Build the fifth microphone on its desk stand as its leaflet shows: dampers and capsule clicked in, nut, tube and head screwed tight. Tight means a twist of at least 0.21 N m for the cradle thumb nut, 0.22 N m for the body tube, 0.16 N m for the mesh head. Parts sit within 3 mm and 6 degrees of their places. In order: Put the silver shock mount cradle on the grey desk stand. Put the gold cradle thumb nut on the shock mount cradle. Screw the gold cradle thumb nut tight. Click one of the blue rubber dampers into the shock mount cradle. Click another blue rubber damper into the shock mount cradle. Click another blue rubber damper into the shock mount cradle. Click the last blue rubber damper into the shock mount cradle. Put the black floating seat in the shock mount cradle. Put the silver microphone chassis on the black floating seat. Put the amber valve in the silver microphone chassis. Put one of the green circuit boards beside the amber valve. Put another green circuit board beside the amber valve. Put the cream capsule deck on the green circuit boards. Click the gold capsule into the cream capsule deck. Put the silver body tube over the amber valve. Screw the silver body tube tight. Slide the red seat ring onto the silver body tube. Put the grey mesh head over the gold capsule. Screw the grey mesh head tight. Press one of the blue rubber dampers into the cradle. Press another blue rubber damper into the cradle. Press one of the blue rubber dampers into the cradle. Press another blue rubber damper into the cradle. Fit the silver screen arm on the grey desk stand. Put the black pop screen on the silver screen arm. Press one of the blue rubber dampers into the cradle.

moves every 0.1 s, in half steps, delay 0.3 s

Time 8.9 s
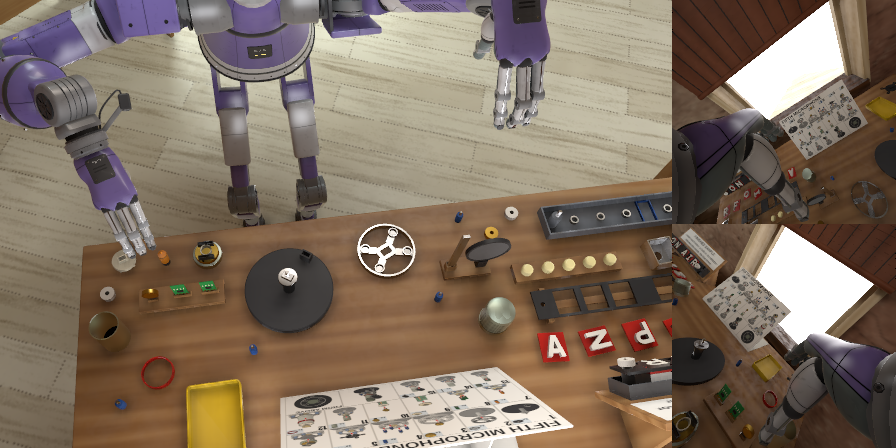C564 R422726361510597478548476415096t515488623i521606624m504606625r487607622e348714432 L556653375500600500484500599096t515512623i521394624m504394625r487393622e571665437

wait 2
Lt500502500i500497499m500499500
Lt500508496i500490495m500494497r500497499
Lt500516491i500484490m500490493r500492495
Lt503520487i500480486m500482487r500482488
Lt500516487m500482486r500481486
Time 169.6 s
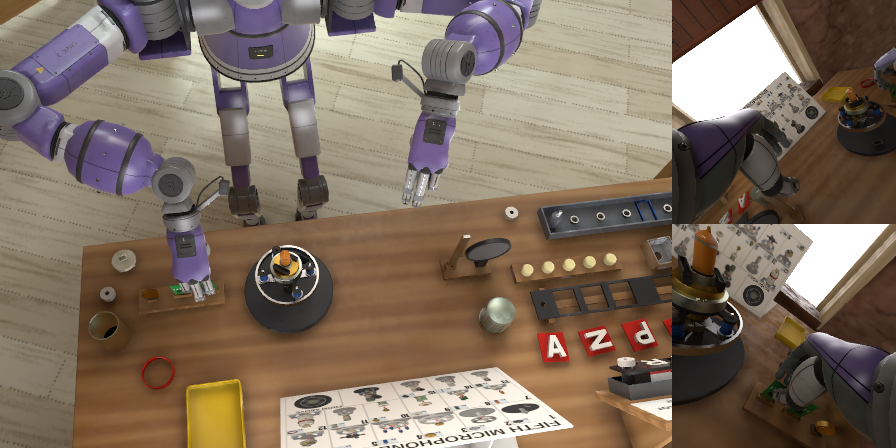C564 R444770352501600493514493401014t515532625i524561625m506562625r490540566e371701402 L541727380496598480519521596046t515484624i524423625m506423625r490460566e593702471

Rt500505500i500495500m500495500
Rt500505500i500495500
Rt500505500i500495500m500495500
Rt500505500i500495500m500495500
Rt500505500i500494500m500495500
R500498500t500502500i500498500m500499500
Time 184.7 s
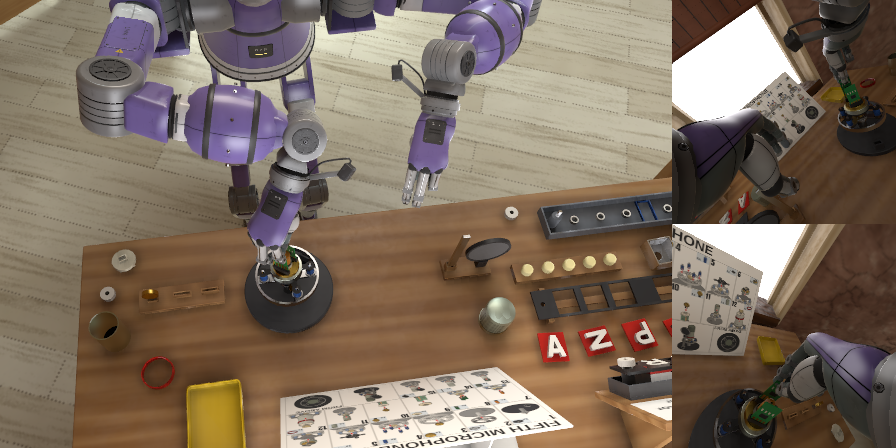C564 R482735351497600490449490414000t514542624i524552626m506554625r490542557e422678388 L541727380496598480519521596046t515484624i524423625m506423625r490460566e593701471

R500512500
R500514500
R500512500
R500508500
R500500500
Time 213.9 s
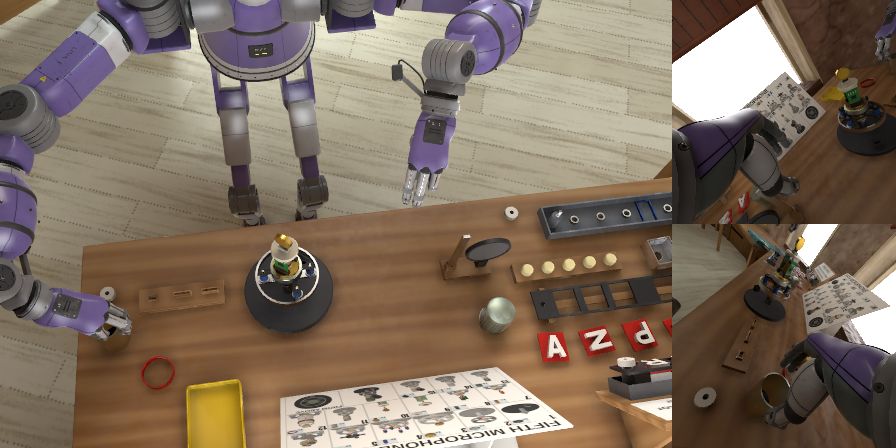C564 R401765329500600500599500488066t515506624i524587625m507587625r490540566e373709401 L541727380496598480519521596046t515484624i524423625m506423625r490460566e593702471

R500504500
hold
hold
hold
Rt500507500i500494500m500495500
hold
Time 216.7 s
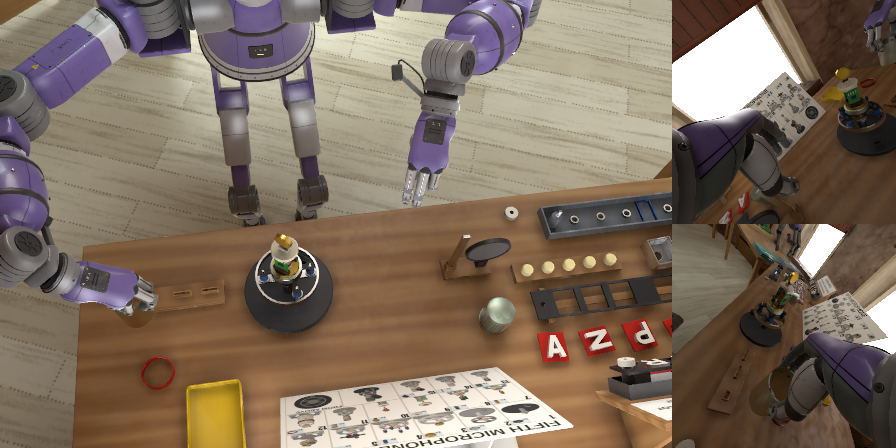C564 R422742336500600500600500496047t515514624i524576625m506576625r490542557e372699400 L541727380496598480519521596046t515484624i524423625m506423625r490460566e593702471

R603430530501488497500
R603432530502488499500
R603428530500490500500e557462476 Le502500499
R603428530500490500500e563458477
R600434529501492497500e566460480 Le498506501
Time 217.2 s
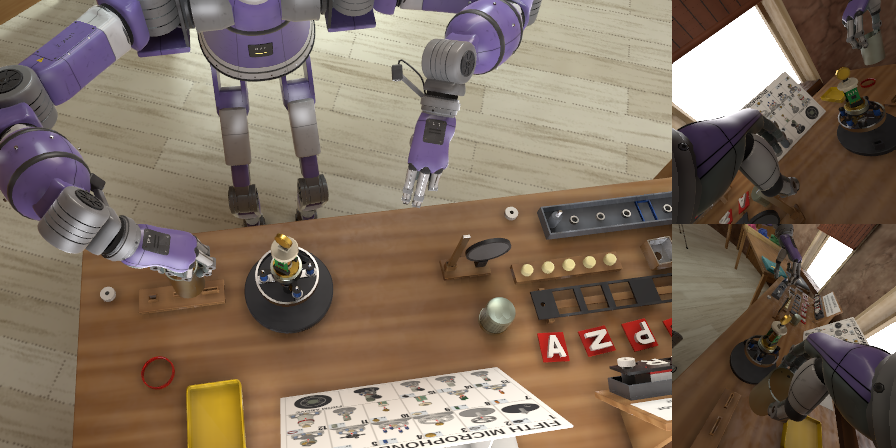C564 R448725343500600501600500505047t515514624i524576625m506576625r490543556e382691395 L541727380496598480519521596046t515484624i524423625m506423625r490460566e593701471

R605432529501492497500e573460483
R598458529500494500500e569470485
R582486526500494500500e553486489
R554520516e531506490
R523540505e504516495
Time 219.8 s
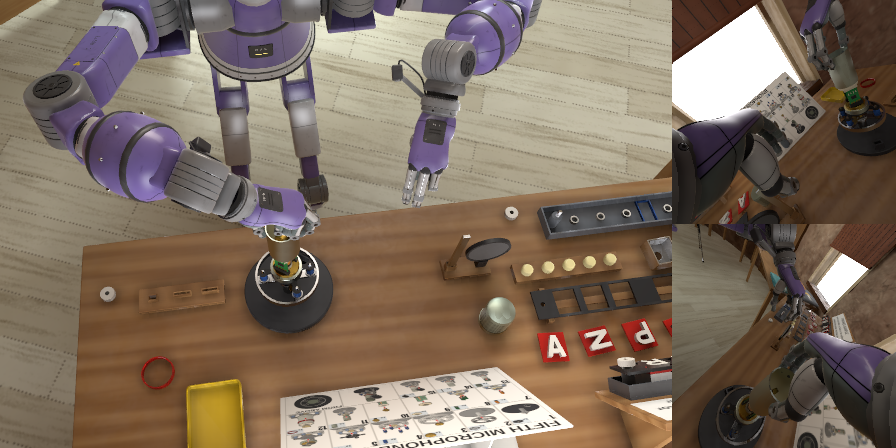C564 R484718355500600501599500515047t514514624i524576625m506576625r490543556e402686388 L541727380496598480519521596046t515484624i524423625m506423625r490460566e593702471

R501504502
hold
hold
hold
hold
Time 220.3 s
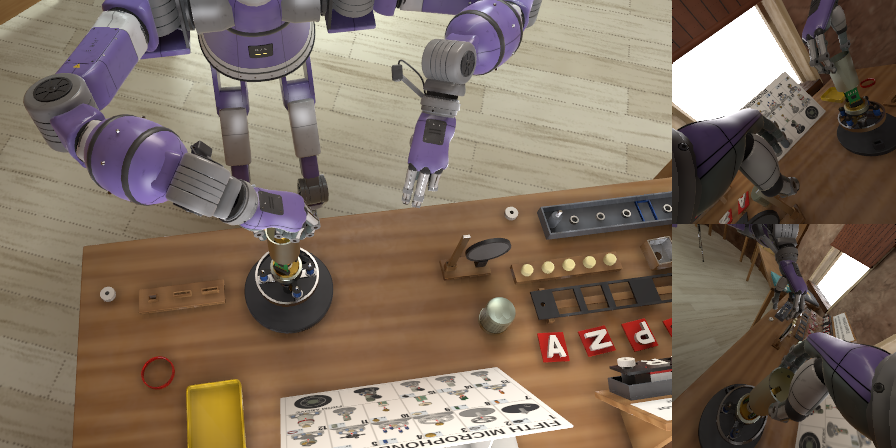C564 R484721355500600501599500515047t514514624i524576625m506576625r490543556e401687388 L541727380496598480519521596046t515484624i524423625m506423625r490460566e593702471

R499512498
R499526498
R500536500
R500536500
R500538500e494510501
R500536500e494508501
R500536500t502522496e494512501
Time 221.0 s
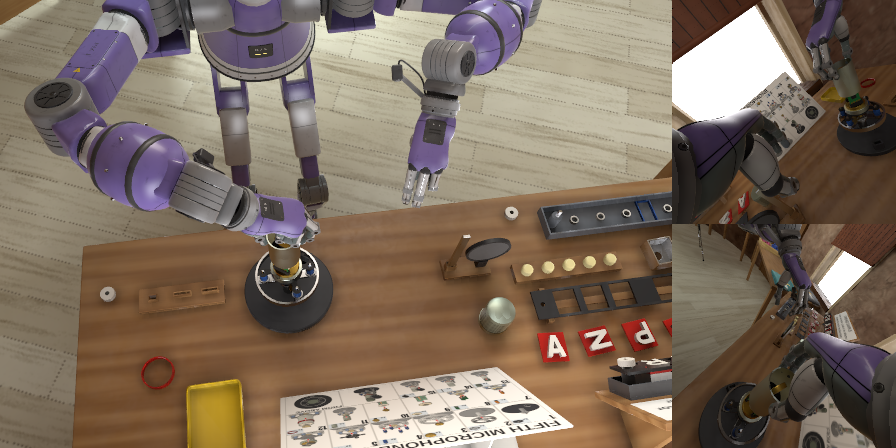C564 R484726355500600501599500515047t514514624i524576625m506576625r490543556e401690388 L541727380496598480519521596046t515484624i524423625m506423625r490460566e593702471

R498536501e496522497
R500522500e496510500
R498518501e499510498
R500506500
hold
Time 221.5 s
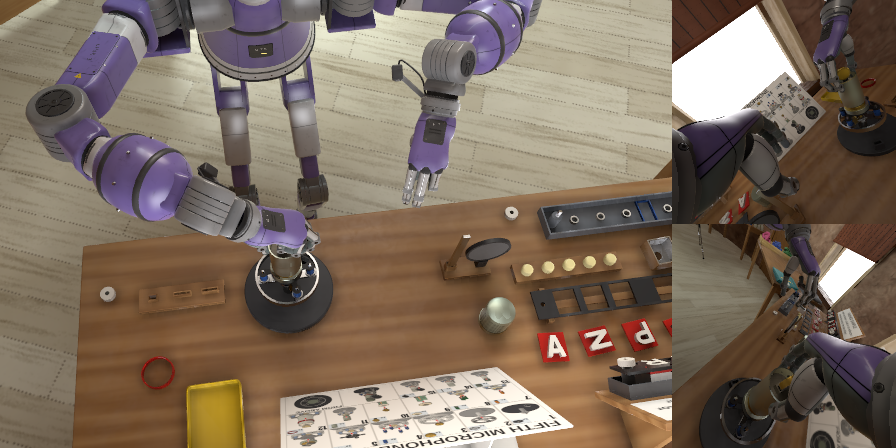C564 R484735355500600501599500515047t514514624i524576625m506576625r490543556e399693387 L541727380496598480519521596046t515484624i524423625m506423625r490460566e593702471

hold
hold
hold
R499504498500538500500t502521496m501489497
R499506498500578500500e458454519
R497508499500596500500
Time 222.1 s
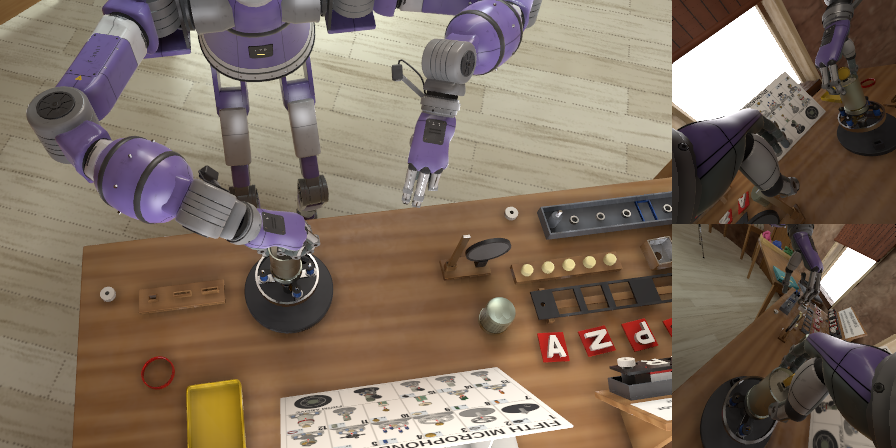C564 R484737355500600501599500515047t514514624i524576625m506576625r490543556e399694387 L541727380496598480519521596046t515484624i524423625m506423625r490460566e593702471

R498508501500592500500
R500506500502588499500
R498508501502590499500e515468503
R498506501500594500500e526492493
R498506501500600500500
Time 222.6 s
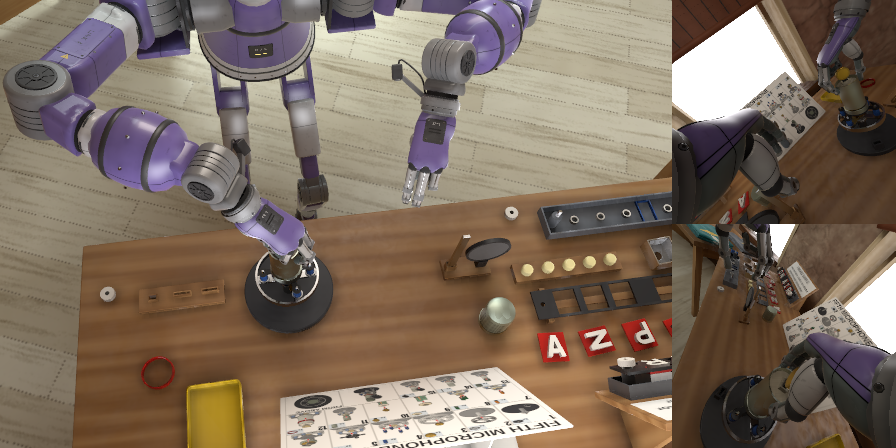C564 R484737354499600501587501451047t514514624i524576625m507576625r490543556e393684391 L541727380496598480519521596046t515484624i524423625m506423625r490460566e593702471

R500508500500608500500e570478487
R498506501500618500500e594472488
R498506501498622501500
R499508503501620502500t504521497i498489499e613484495
R499508503501620502500e616490500
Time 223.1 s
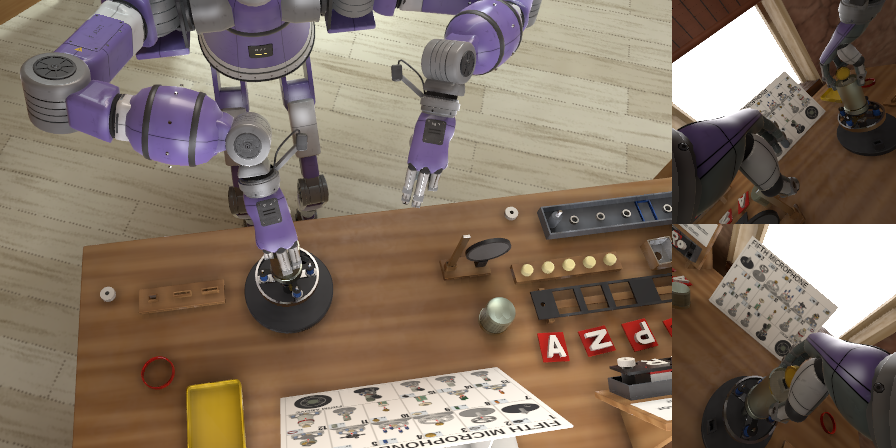C564 R483737354501600501507501400047t514514624i524576625m507576625r490543556e407677389 L541727380496598480519521596046t515484624i524423625m506423625r490460566e593702471

R499508503501620502500e608508502
R499508503501620502500e604516507
R502508504501598502500e586504515
R502506504501554502500e550498512
hold
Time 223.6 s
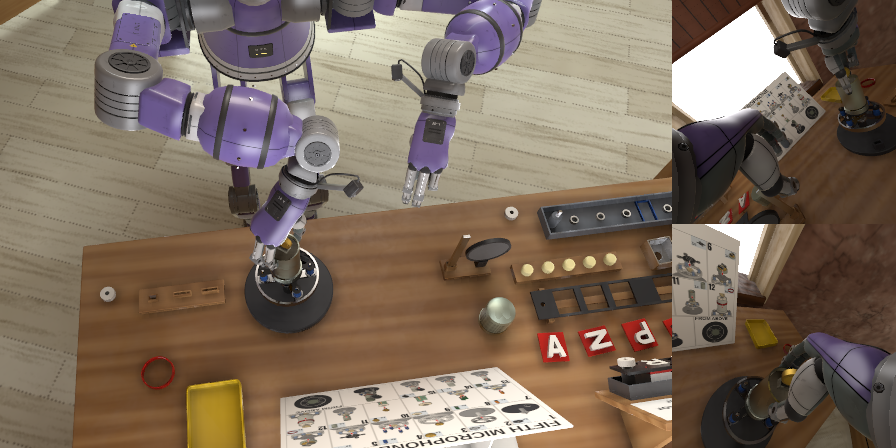C564 R483737354501600500416501445047t515514624i524576625m507576625r490543556e433676390 L541727380496598480519521596046t515484624i524423625m506423625r490460566e593702471

R501508502500502500500
hold
hold
hold
hold
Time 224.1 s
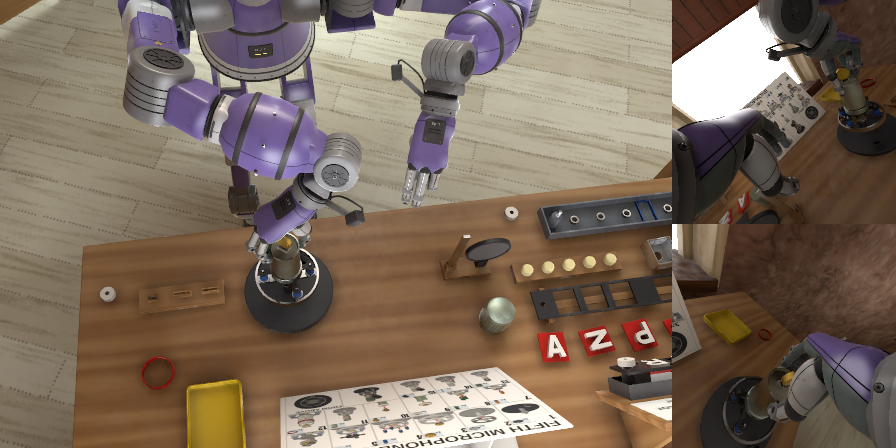C564 R483737354501600499406500466047t515514624i524576626m507576625r490543556e439675391 L541727380496598480519521596046t515484624i524423625m506423625r490460566e593702471

hold
R500500500500500500500
hold
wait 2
R500500500
hold
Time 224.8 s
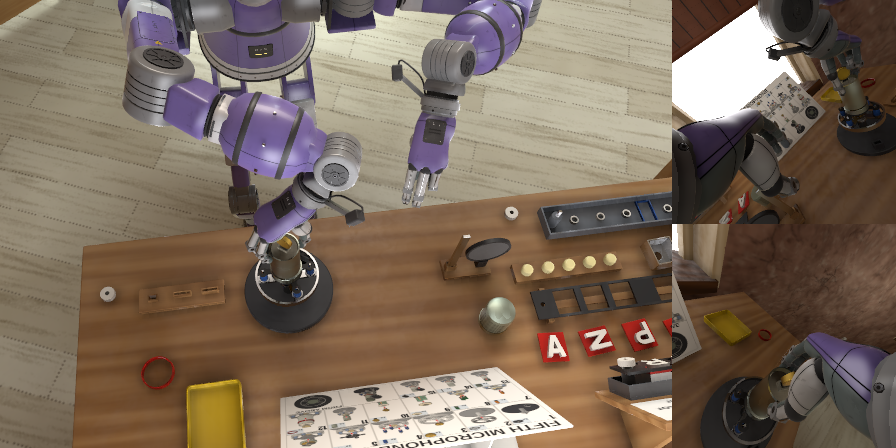C564 R483737354501600499406500466047t515514624i524576626m507576625r490543556e439675391 L541727380496598480519521596046t515484624i524423625m506423625r490460566e593702471

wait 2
R500504500t501517497i499491498m499492498
R503508501t500507500i500497500m500497500
R503508501503500501500t500499500i500501500m500501500
Rt500499500i500501500
R500504500t500498500i500502500m500502500
R500498500t500498500i500502500m500502500
R500496500t500495500i500506500m500506500r500500501
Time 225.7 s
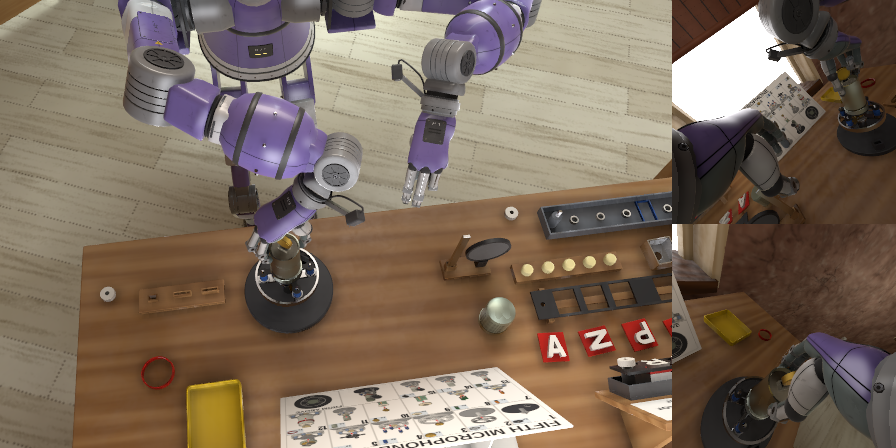C564 R483738355500600500406500466050t515512624i524578626m507577625r490543556e439676391 L541727380496598480519521596046t515484624i524423625m506423625r490460566e593702471

R500494500t500496500i500506500m500506500r500498505
Rt500498500r500499505
Rm499502500r500499505
Rt500501500r500499505
hold
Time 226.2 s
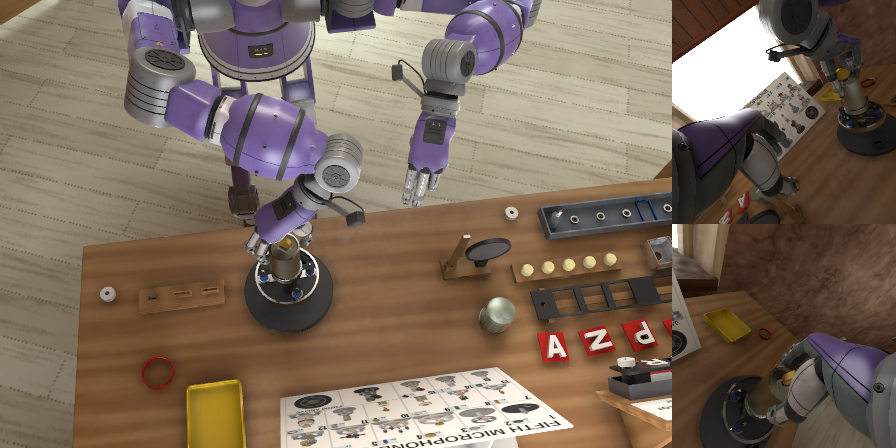C564 R483737355500600500406500466060t515508624i524583626m507583625r490542558e439675391 L541727380496598480519521596046t515484624i524423625m506423625r490460566e593702471

Rr500499503
hold
hold
R501500497500456500500
R501500497500412500500
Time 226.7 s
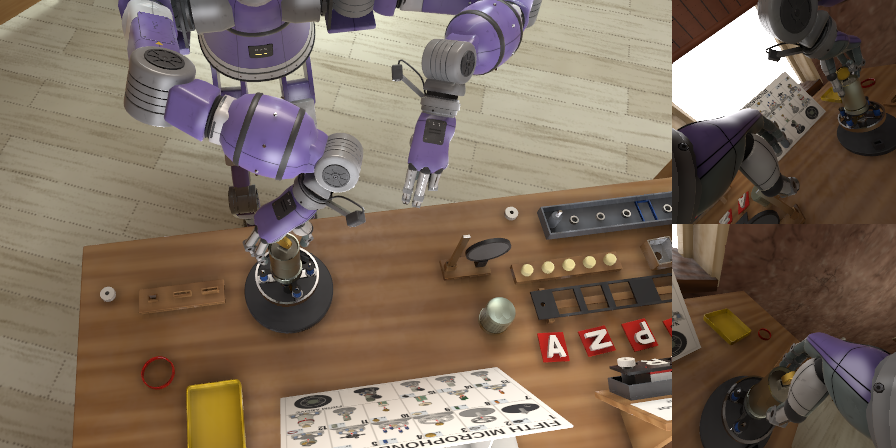C564 R483737355500600500406500466061t515509624i524585626m506585625r490540565e439675391 L541727380496598480519521596046t515484624i524423625m506423625r490460566e593702471

R499498498500388500500e413468500
R500498500500382500500
R502498499500380500500e394488503
R502500499500378500500
R500500500499378498500e387518507
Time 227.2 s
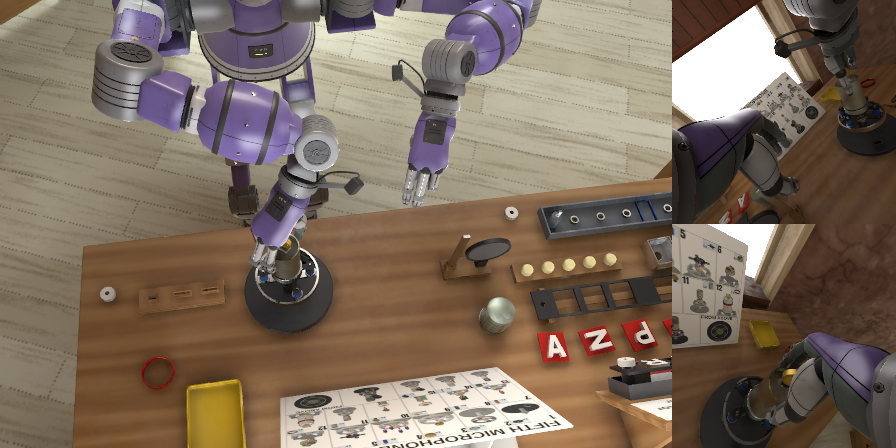C564 R483737354500600500450500413061t515509624i524585626m506585625r490540566e424670391 L541727380496598480519521596046t515484624i524423625m506423625r490460566e593702471

R500500500499378498500
R500500500502390499500
R500500500502402499500e439536506
R501500497501406497500
R501500497499410498500
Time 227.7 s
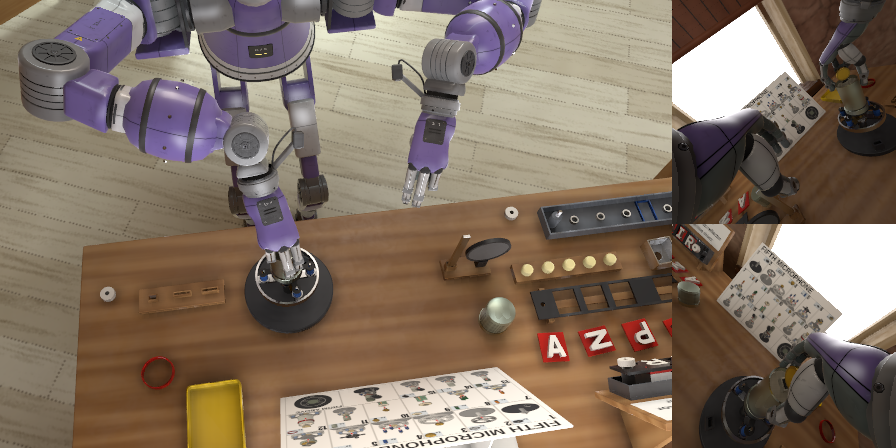C564 R483737354499600500551501414061t515509624i524585626m506585625r490540566e398675392 L541727380496598479519521596046t515484624i524423625m506423625r490460566e593702471

R501502497502412499500
R501502497503410501500
R499502498502404499500
R500502500500398500500
R501502502500390500500
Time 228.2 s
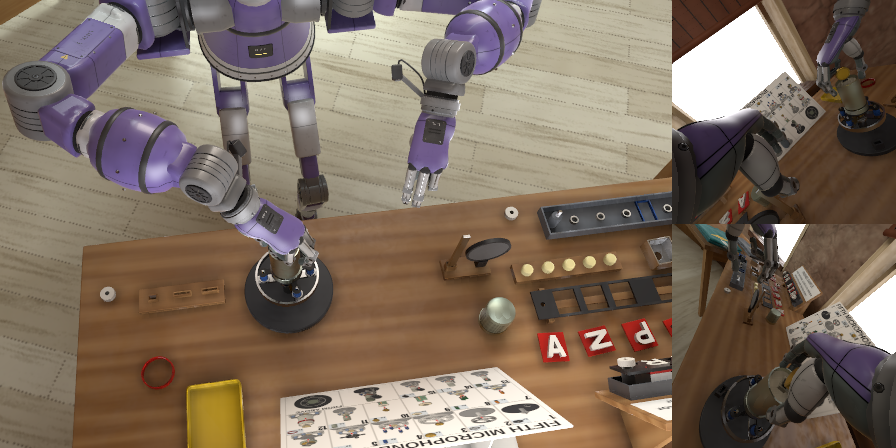C564 R484737354499600500595501470061t515509624i524585626m506585625r490540566e393684391 L541727380496598480519521596046t515484624i524423625m506423625r490460566e593702471

R503502501501382502500e614520479
R501502502501378502500
R502500504501390502500
R502500504501434502500
hold
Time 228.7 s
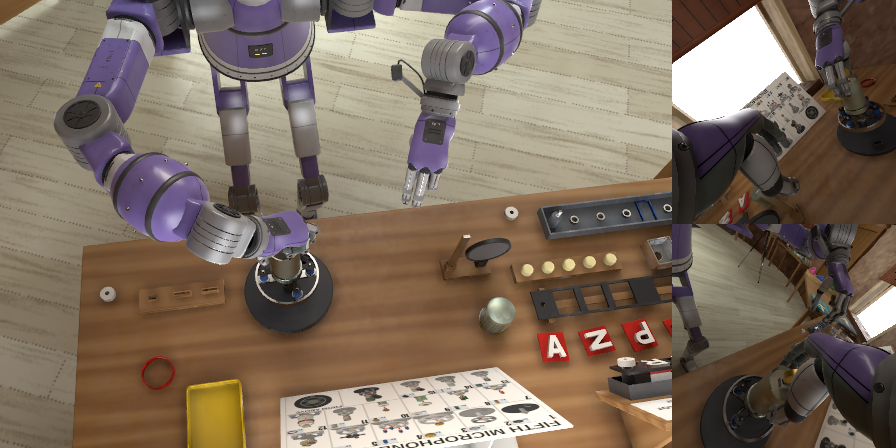C564 R483737354500600500579500561061t515509624i524585626m506585625r490540566e409696385 L541727380496598480519521596046t515484624i524423625m506423625r490460566e593702471

hold
hold
hold
hold
hold
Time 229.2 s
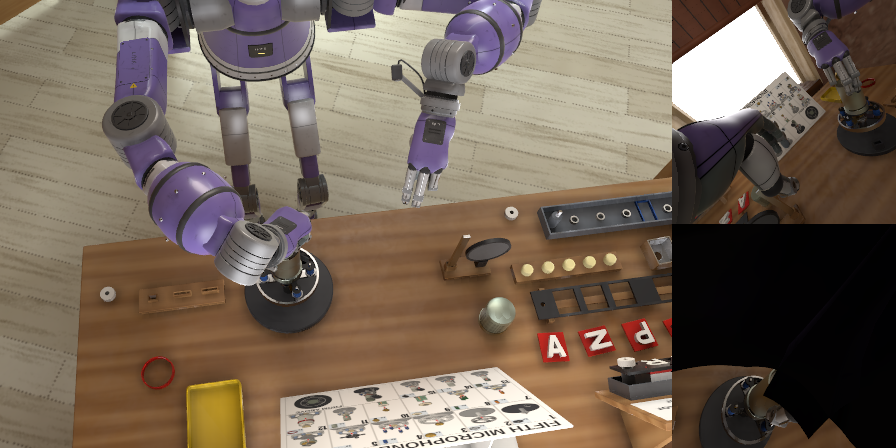C564 R483737355501600501549499587061t515509624i524585626m506585625r490540566e428696385 L540727380496598480519521596046t515484624i524423625m506423625r490460566e593702471

Rt500504500i500497500m500496500
Rt500506500i500496500m500495500
Ri500496500m500495500
Rt500505500i500495500m500495500
R499500503t500499500i500495500m500495500
R499500503498502501500i500495500m500495500
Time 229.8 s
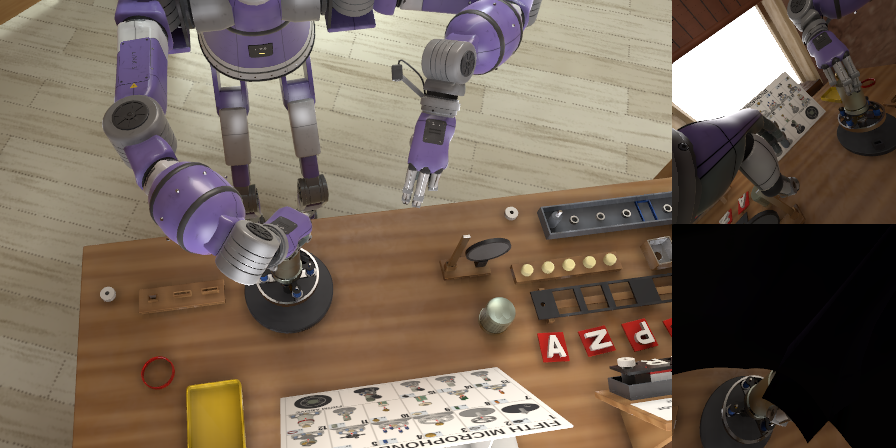C564 R484737355500600501549500587056t515512624i524583626m506582625r490540566e428696385 L541727380496598480519521596046t515484624i524423625m506423625r490460566e593702471

Ri500494500m500501500
R500502500500510500500i500494500
R499506498500548500500t501508500i499497499m500496499e436502499
R498508496500590500500t502517498i499494498m500491498r500500497
R496506497499616498500t502524497i499491498m500489498e364496510
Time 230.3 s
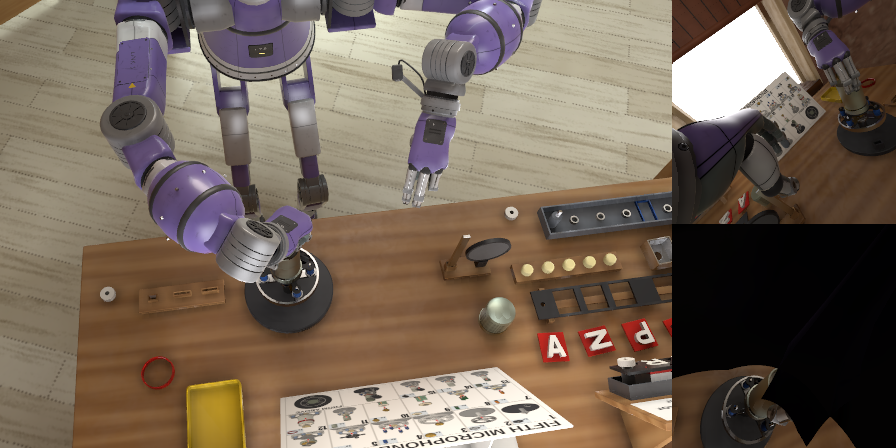C564 R484737355499600500550500587051t515511624i524576626m506577625r490540566e427696385 L541727380496598480519521596046t515484624i524423625m506423625r490460566e593702471

R499502498500620496500t502521497i499489498r500500497
R499502498500614496500i498488498m500489497r500500497e402472524
R499502498501604497500m500488497e432446526
R500502500501598497500t503520497r500500497
R500500500501590497500
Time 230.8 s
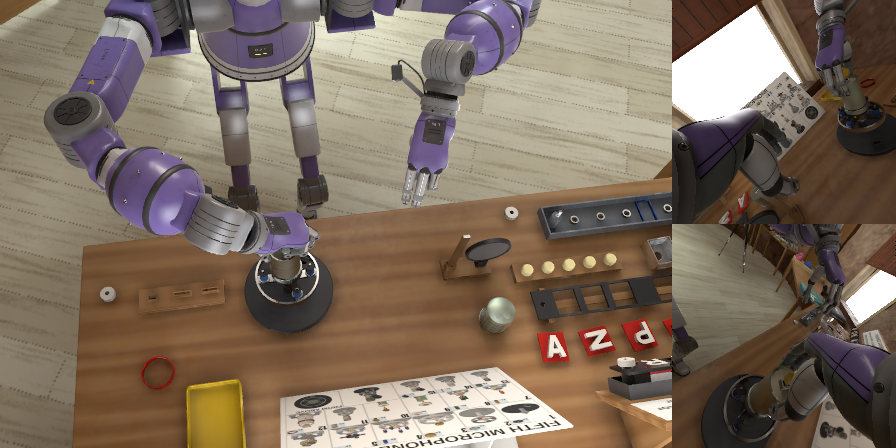C564 R484738355499600500595501530047t514514624i525576625m506576625r490540563e403695386 L541727380496598480519521596046t515484624i524423625m506423625r490460566e593702471

R498500501499588498500r500501497e496438518
R498502501499588498500
R501502502499590498500e522476499
R500502500500592500500r500501498
R500502500500604500500
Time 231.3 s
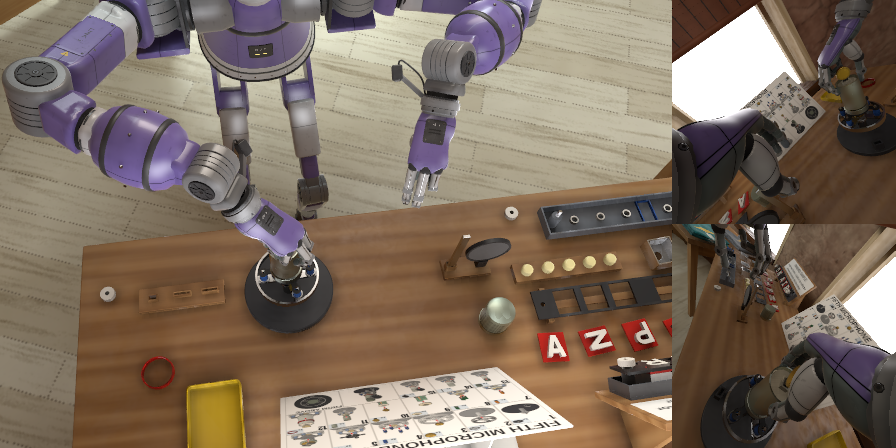C564 R483738354499600501586501448047t514514624i524576625m506576625r490540559e393681392 L541727380496598480519521596046t515484624i524423625m506423625r490460566e593702471

R500502500500616500500
R500502500498620501500r500502499e603480489
R500502500498620501500
R500502500499620503500e614492499
R501502502501620502500e612498505
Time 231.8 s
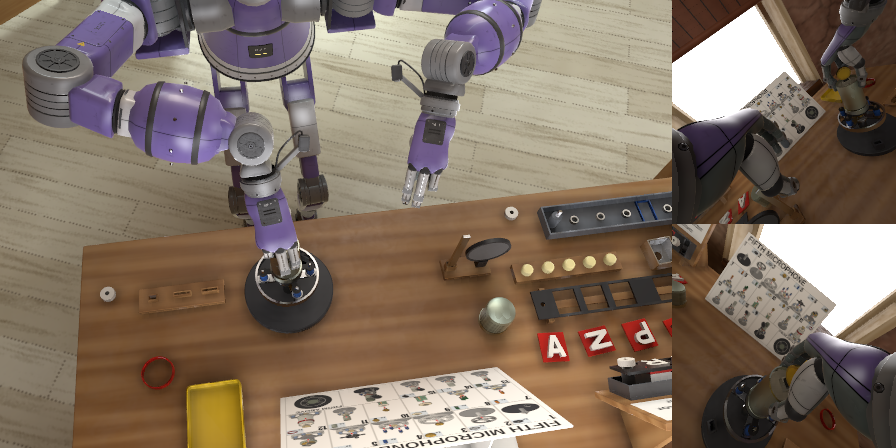C564 R483738354501600501515501401047t514514624i524576625m506576625r490542556e405675390 L541727380496598480519521596046t515484624i524423625m506423625r490460566e593702471

R501502502499622503500
R501502502498612501500
R501502502499572503500
hold
R499502503500504500500
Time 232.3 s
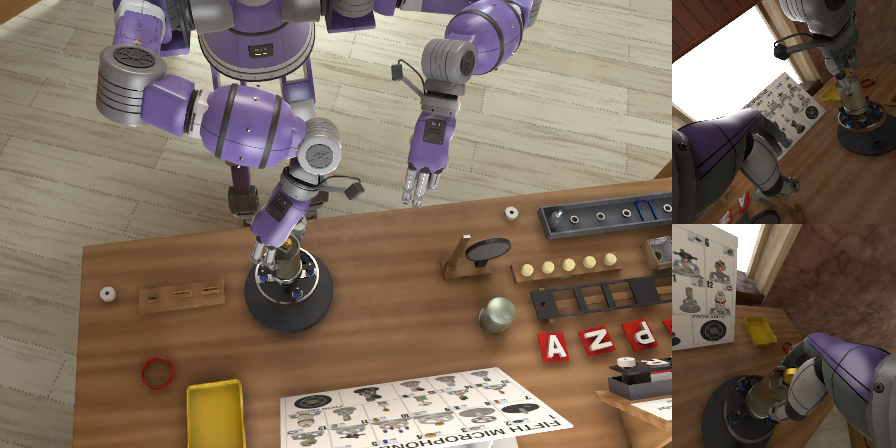C564 R483738354501600500421501439047t514514624i524576625m506576625r490544555e432674390 L541727380496598480519521596046t515484624i524423625m506423625r490460566e593702471

hold
hold
hold
Rt502515498i499492499m500493498
Rt501504500i500498500m500498500
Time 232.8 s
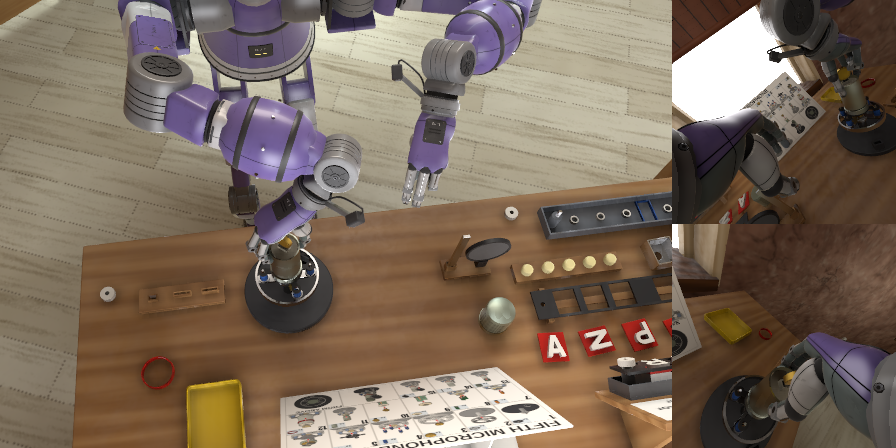C564 R483738355501600500406500466047t515514624i524576625m506576625r490544555e438677390 L541727380496598480519521596046t515484624i524423625m506423625r490460566e593702471

Rt500499500i500501500m500501500
Rt500499500i500501500m500501500
R502502499502498499500t500498500i500502500m500502500
R502500499502490499500t500498500i500502500m500502500e495490503
R501498497500452500500t500494500i499507500m500507500r500499502
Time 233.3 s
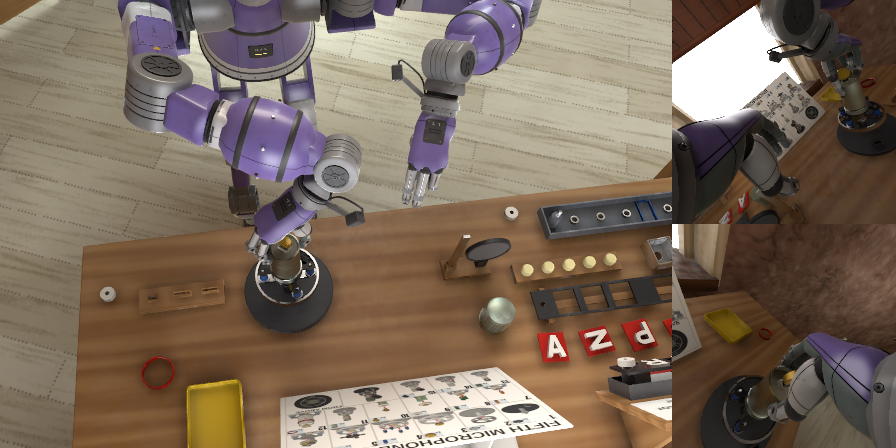C564 R483738355500600500406500466051t515512624i524577625m506577625r490544555e438678390 L541727380496598480519521596046t515484624i524423625m506423625r490460566e593702471

R499498498498410501500t500497500m500508500r500499505
R500498500500384500500m500506500r500499506e410470499
R500498500500380500500t500501500m500501500r500499505
R500498500500378500500r500499505
R500498500500380500500r500498504e391508505
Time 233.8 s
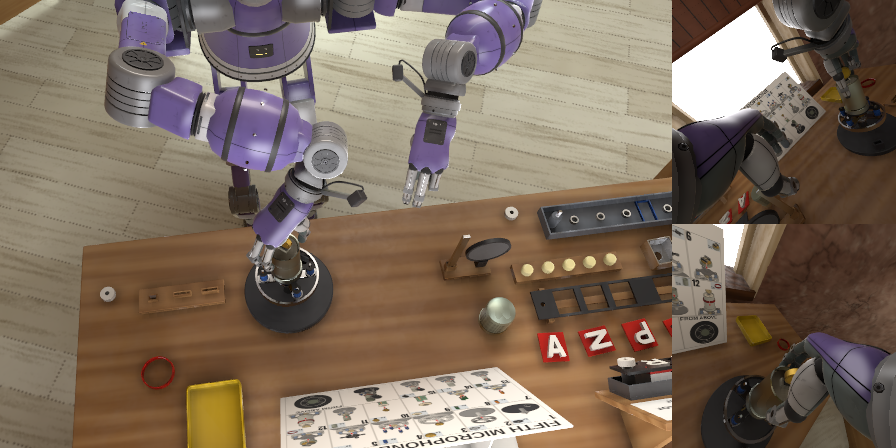C564 R483738354500600500436501423063t515508624i524585625m506586625r490542560e428673390 L541727380496598480519521596046t515484624i524423625m506423625r490460566e593702471

R500498500500380500500r500499503
R502498499500384500500r500499502e407526510
R502500499500392500500
R501500497501402497500
R498500496501408497500
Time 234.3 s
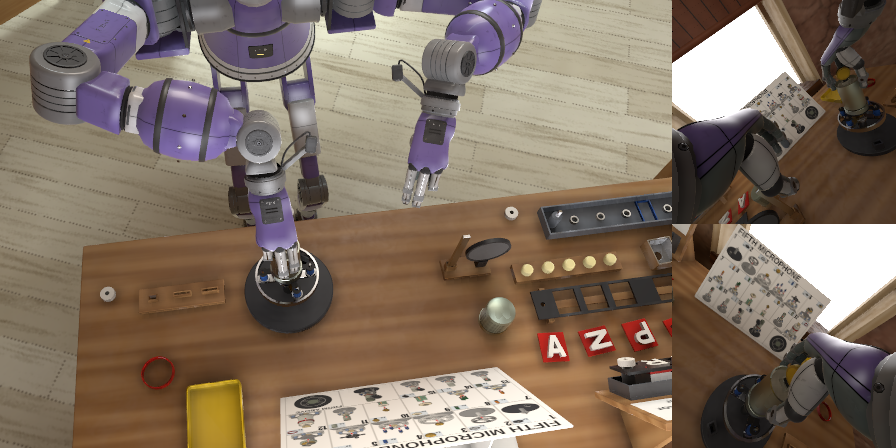C564 R483738355499600501528501404062t515509624i524585625m506585625r490541565e406674391 L541727380496598480519521596046t515484624i524423625m506423625r490460566e593702471

R498498496502412499500
R501500497502410499500
R502500499502408499500
R500502500500404500500
R500500500500400500500
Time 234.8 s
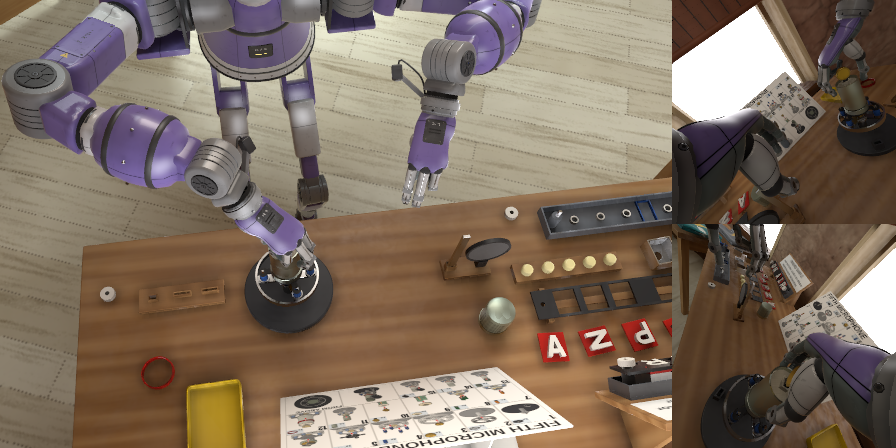C564 R484737355499600500594501466062t515509624i524585625m506585625r490540566e393686391 L541727380496598480519521596046t515484624i524423625m506423625r490460566e593702471

R500500500500390500500
R501500502500382500500e615514476
R501502502499380503500
R501500502499398503500
R502498504499440503500
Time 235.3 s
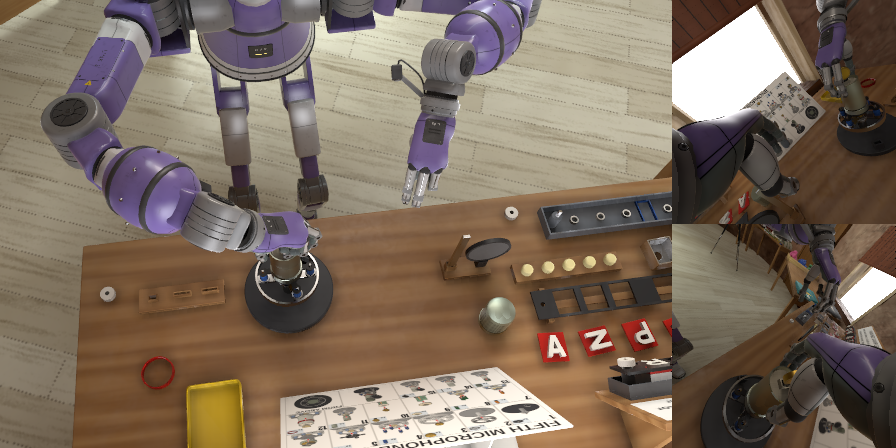C564 R483737355500600500589500546061t515509624i524585625m506585625r490540566e404696386 L541727380496598480519521596046t515484624i524423625m506423625r490460566e593702471

R498500501499480503500
hold
hold
hold
hold
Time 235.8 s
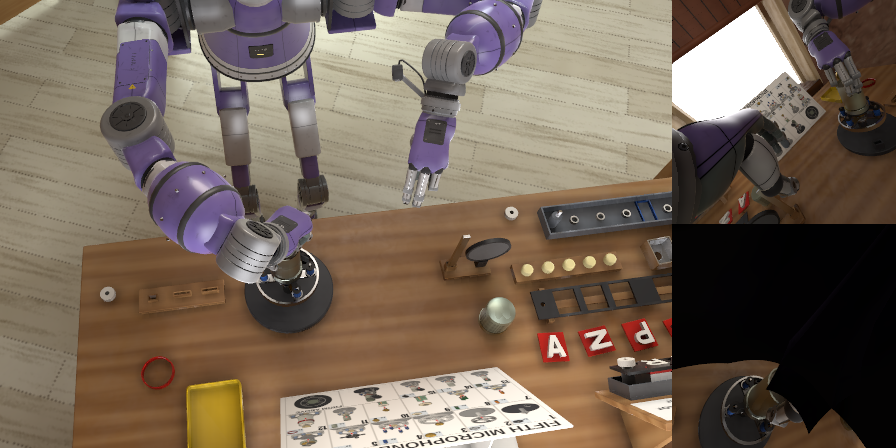C564 R483737355500600500549500587061t515509624i524585625m506585625r490540566e427697385 L541727380496598480519521596046t515484624i524423625m506423625r490460566e593702471

hold
Rt500501500i500498500m500498500
Rt500505500i500495500m500495500
R502498499m500495500
Rt500505500i500495500m500495500
R501498502500502500500t500504500i500495500m500495500
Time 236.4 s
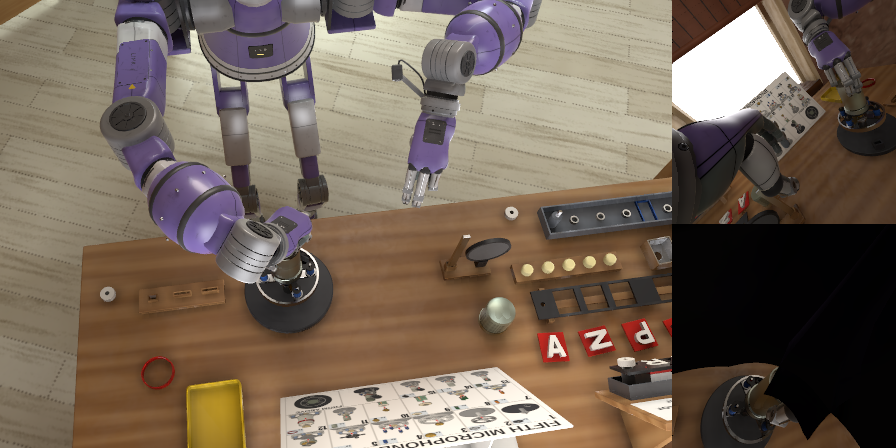C564 R484737355500600500549500587060t515509624i523584625m506584625r490540566e427697385 L541727380496598480519521596046t515484624i524423625m506423625r490460566e593702471

R501500502t500499500i500495500m500495500
Ri501500500m500495500
R500500500500508500500t501504500i500499500m500499500
R501504497500548500500t501514499i499496500m500497499r500500498e438500500
R501506497500592500500t501521497i499491499m500493498r500500497
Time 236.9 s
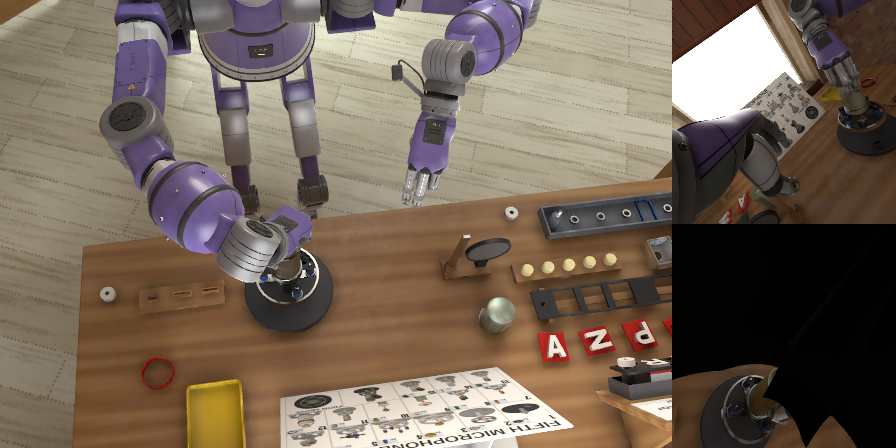C564 R484737355500600500550500587051t515511625i524577625m506576626r490540566e427696385 L541727380496598480519521596046t515484624i524423625m506423625r490460566e593702471

R497504499499616498500t502522496i499490498m500492497
R498504501499618498500t503522496i499488498m500489497r500500497e377484521
R500502500501614497500r500500497
R501502502501604497500e432448526
R501502502500598496500t505521496r500500497
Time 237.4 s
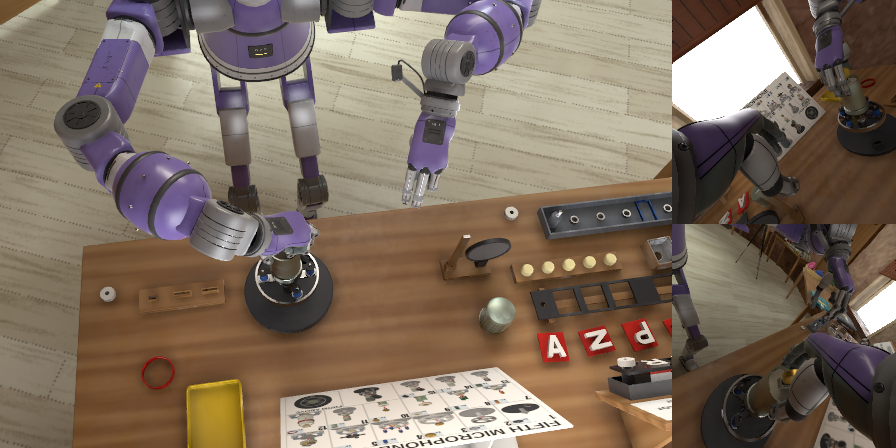C564 R484738354498600499592502540047t513515624i524577625m506576625r490540563e409697385 L541727380496598480519521596046t515484624i524423625m506423625r490460566e593702471

R499502503500594496500e474434523
R499502503501590497500r500501497
R501502502502590499500e520438512
R504502503500592500500e539438508
R501502502500598500500r500501499
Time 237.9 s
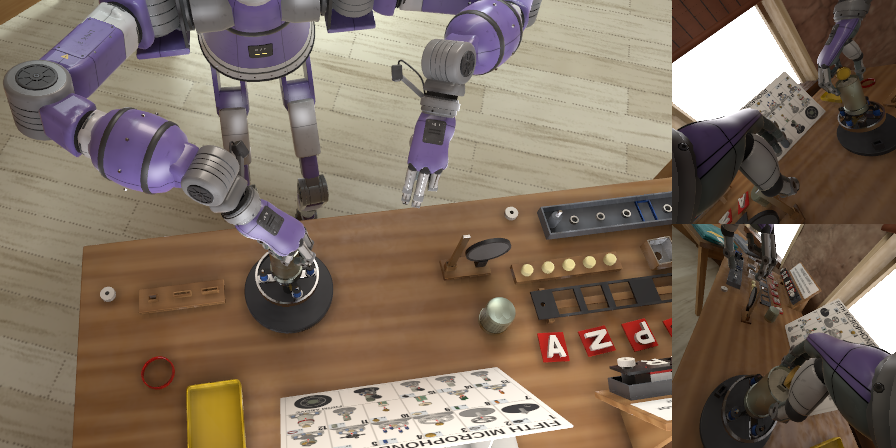C564 R483738354499600501585501447047t514514624i524576625m506575625r490540559e393681392 L541727380496598480519521596046t515484624i524423625m506423625r490460566e593702471

R500504500500608500500e576458497
R500504500500616500500
R502504499498620501500r500501499e609476495
R501504502498622501500
R501504502498620501500e612502500
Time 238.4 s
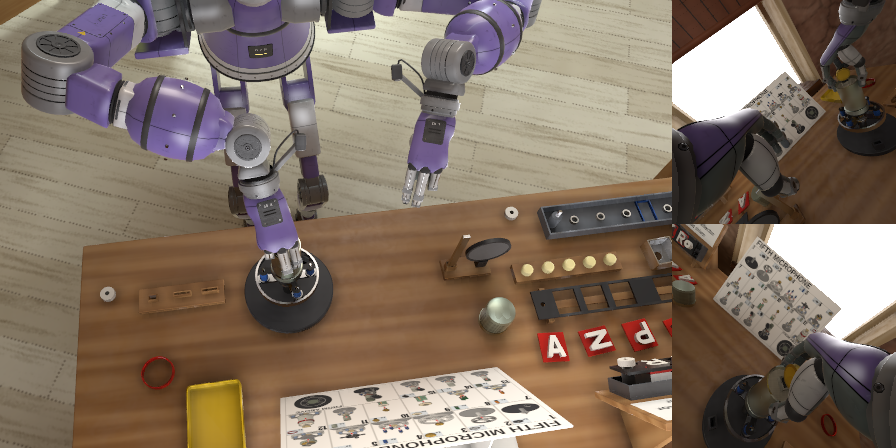C564 R483738354501600502511502401047t514514624i524576625m506575625r490542557e408669392 L541727380496598480519521596046t515484624i524423625m506423625r490460566e593702471

R501504502501622502500
R501504502501622502500
R501504502501604502500e582534501
R503504501499558503500
hold
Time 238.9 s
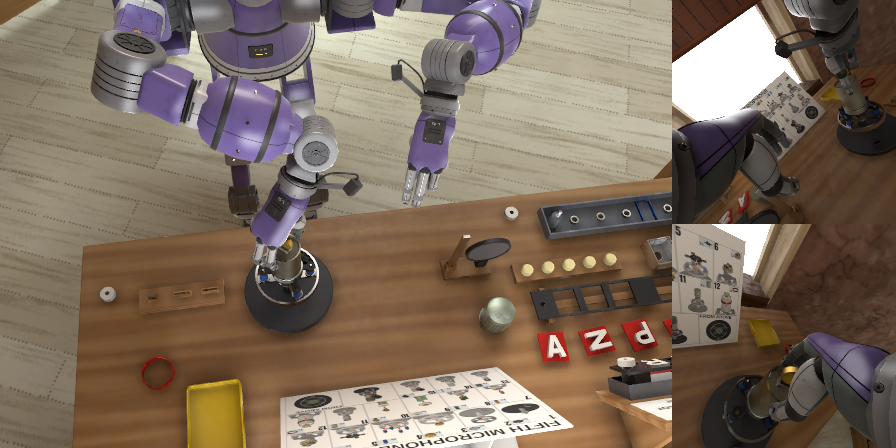C564 R483738354501600501418502443047t514514624i524576625m506575625r490543556e434671392 L541727380496598480519521596046t515484624i524423625m506423625r490460566e593702471

R500504500500504500500
hold
hold
Rt503513499i499493499m500494499
Rt500502500i500499500m500499500
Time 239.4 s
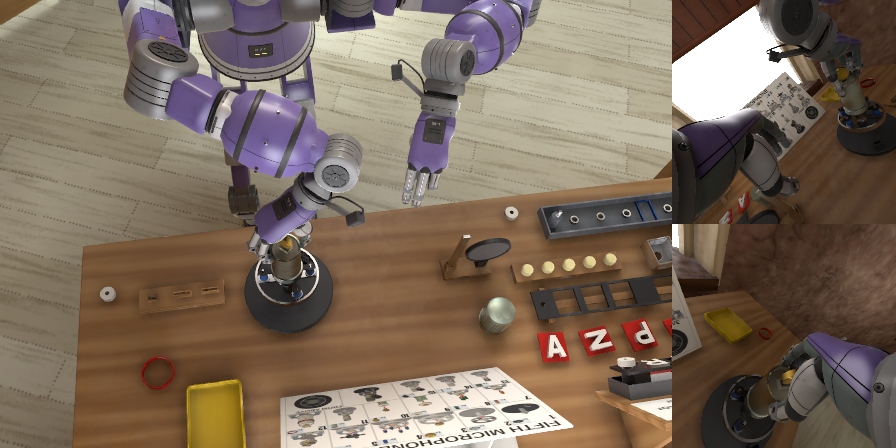C564 R483738355501600500406501466047t515514624i524576625m506575625r490543556e440673392 L541727380496598480519521596046t515484624i524423625m506423625r490460566e593702471

Rt500499500i500501500m500501500
R502502499501498502500t500499500i500502500m500501500
Rt500498500i500502500m500502500
R500502500500490500500t500498500i500502500m500502500
R500500500500452500500t501495500i500506500m500508500r500499503
